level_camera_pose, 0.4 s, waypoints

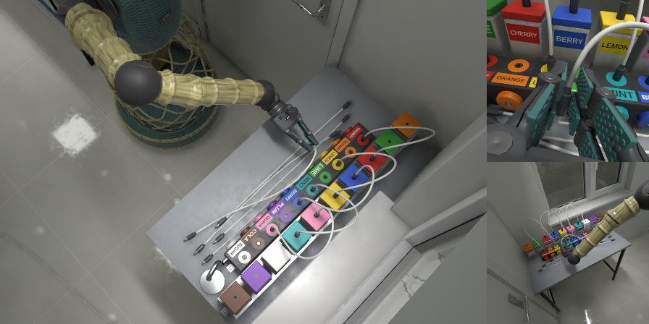R 184 1495 560, 68 38 -62, -71 18 -68, 14. Base. Camera 1630, -2 95 32, 100 2 0
R546874390568538438429518432014 B500500500

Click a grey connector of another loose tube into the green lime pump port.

R549876380570505429429502430000 B499500500
